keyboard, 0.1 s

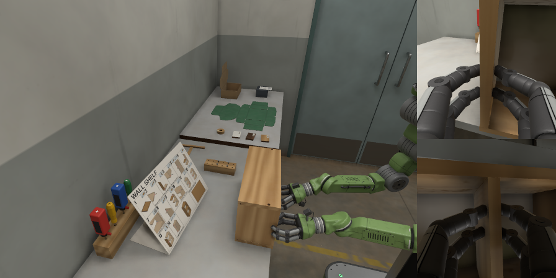R 294 842 860, -93 36 -2, 2 -1 -100, 8, tips 18 -4 142, 18 20 146, -18 17 146, -18 -8 144. L 253 801 666, -99 14 5, 5 -1 100, 12, tips 18 16 146, 18 -12 146, -18 -13 146, -18 15 145. Base. Camera 916, 0 51 86, 100 1 0

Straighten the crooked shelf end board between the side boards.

R> a1 s1 x8 L> d1 f1 w2 thumb 0 1 0 ring 0 1 0
